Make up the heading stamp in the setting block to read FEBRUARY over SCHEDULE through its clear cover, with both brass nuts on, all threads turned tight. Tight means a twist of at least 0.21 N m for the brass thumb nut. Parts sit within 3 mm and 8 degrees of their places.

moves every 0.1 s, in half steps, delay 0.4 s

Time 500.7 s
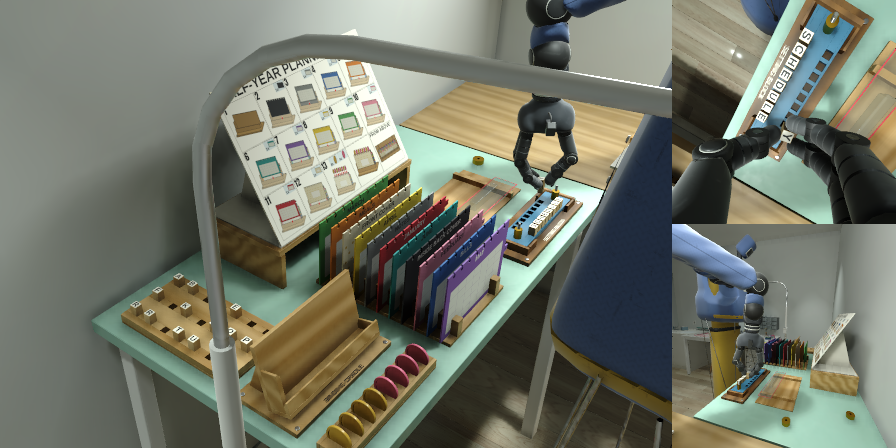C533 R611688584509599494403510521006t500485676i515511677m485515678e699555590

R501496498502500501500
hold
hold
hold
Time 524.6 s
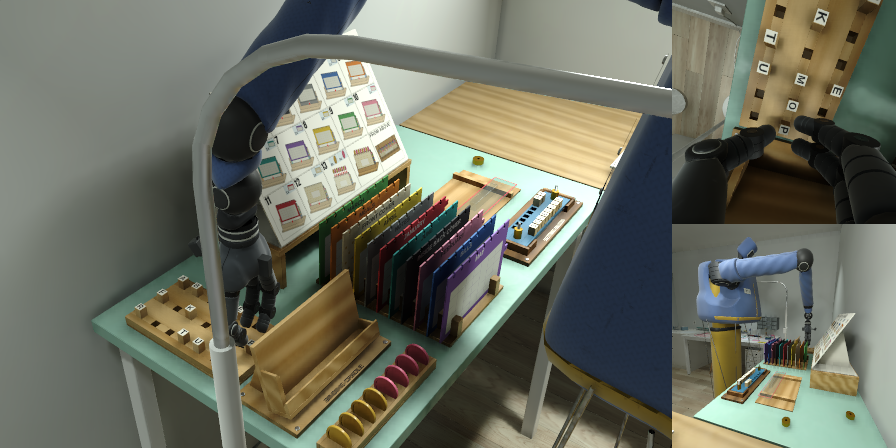C533 R465689469499600500540500592020t500479676i515521678m485520677e527543536

R435496574
R438498571
R441498568
R452500557
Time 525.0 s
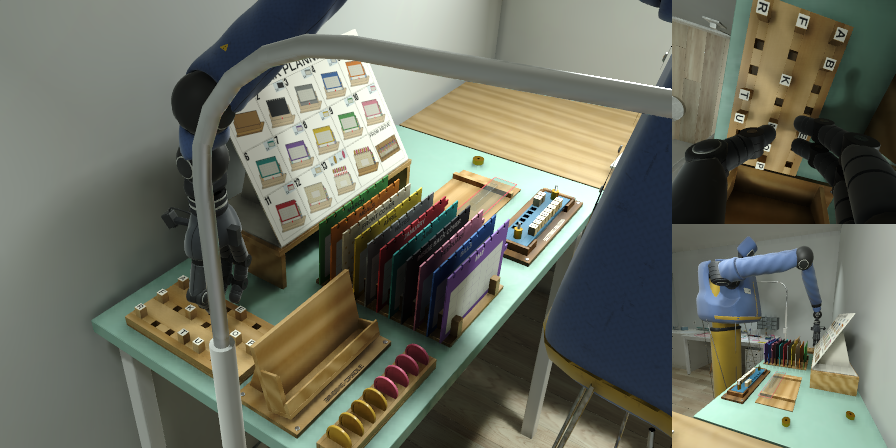C533 R451688486500600500540500592020t500479676i515521678m485520678e527542537

R464504542e496542501
R477510522501500503500e497546503
R492516510
R497510501
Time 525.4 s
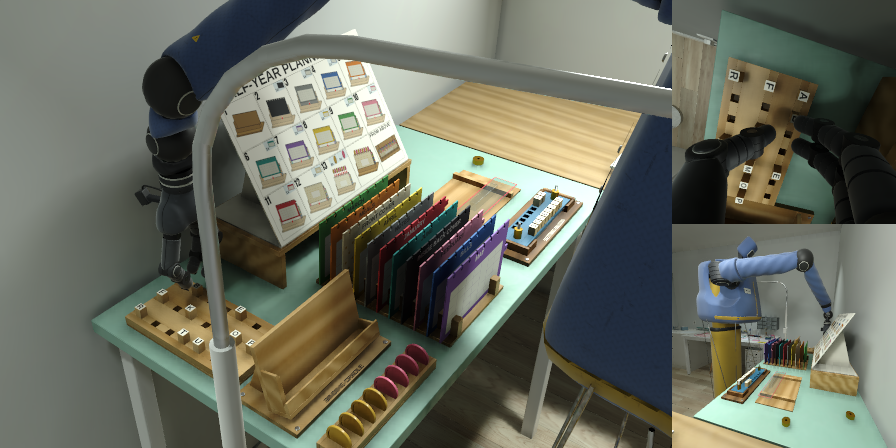C533 R437688503500600500540500592020t500479676i515521678m485520678e526545535

hold
hold
hold
hold
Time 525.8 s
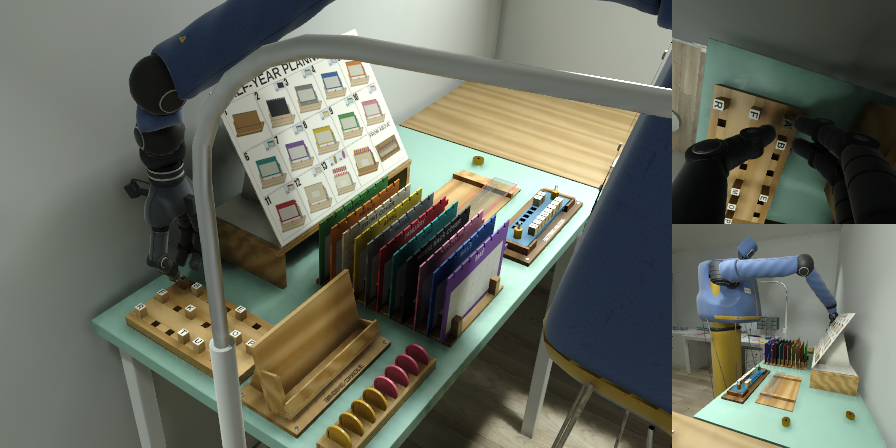C533 R431690510500600500540501592020t500479676i515521678m485520678e525551535

R499512497
R498526499
R501528498
R501522498t500503500i500496500m500496500
